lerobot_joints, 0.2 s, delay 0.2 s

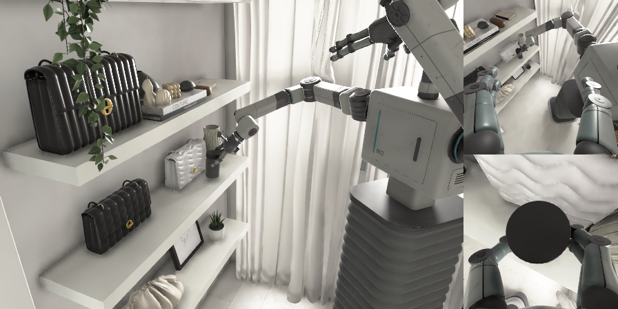R joints 71 92 -86 95 -119 34 -51, 539 -597 1075, 67 -23 -70, -31 -95 1, 60, tips 0 -41 145, 12 35 146, -12 37 146. L joints 103 41 -49 89 -46 90 -121, 350 90 1624, -9 -83 -56, -98 16 -8, 126, tips 0 75 145, 12 -74 147, -12 -74 147. Torso joints 403. Camera 970 807 1731, -32 -86 -39, -94 35 -1
{"right_j1.pos": 70.8, "right_j2.pos": 91.8, "right_j3.pos": -86.0, "right_j4.pos": 95.2, "right_j5.pos": -118.8, "right_j6.pos": 34.3, "right_j7.pos": -51.0, "right_grip.pos": 48, "right_thumb_x.pos": 0.0, "right_thumb_y.pos": -41.0, "right_thumb_z.pos": 145.4, "right_index_x.pos": 11.5, "right_index_y.pos": 35.2, "right_index_z.pos": 146.4, "right_middle_x.pos": -11.5, "right_middle_y.pos": 37.2, "right_middle_z.pos": 146.5, "left_j1.pos": 102.7, "left_j2.pos": 41.5, "left_j3.pos": -48.8, "left_j4.pos": 88.9, "left_j5.pos": -45.7, "left_j6.pos": 90.1, "left_j7.pos": -120.6, "left_grip.pos": 100, "left_thumb_x.pos": 0.0, "left_thumb_y.pos": 75.2, "left_thumb_z.pos": 145.4, "left_index_x.pos": 11.5, "left_index_y.pos": -74.1, "left_index_z.pos": 146.5, "left_middle_x.pos": -11.5, "left_middle_y.pos": -74.1, "left_middle_z.pos": 146.5, "t1.pos": 402.8}

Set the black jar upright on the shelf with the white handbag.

{"right_j1.pos": 70.5, "right_j2.pos": 91.2, "right_j3.pos": -86.0, "right_j4.pos": 93.1, "right_j5.pos": -116.8, "right_j6.pos": 33.3, "right_j7.pos": -53.2, "right_grip.pos": 36, "right_thumb_x.pos": 0.0, "right_thumb_y.pos": -14.4, "right_thumb_z.pos": 139.5, "right_index_x.pos": 11.5, "right_index_y.pos": 14.6, "right_index_z.pos": 141.6, "right_middle_x.pos": -11.5, "right_middle_y.pos": 15.5, "right_middle_z.pos": 141.6, "left_j1.pos": 102.7, "left_j2.pos": 41.4, "left_j3.pos": -48.8, "left_j4.pos": 88.9, "left_j5.pos": -45.7, "left_j6.pos": 90.1, "left_j7.pos": -120.6, "left_grip.pos": 100, "left_thumb_x.pos": 0.0, "left_thumb_y.pos": 75.2, "left_thumb_z.pos": 145.4, "left_index_x.pos": 11.5, "left_index_y.pos": -74.1, "left_index_z.pos": 146.5, "left_middle_x.pos": -11.5, "left_middle_y.pos": -74.1, "left_middle_z.pos": 146.5, "t1.pos": 401.0}
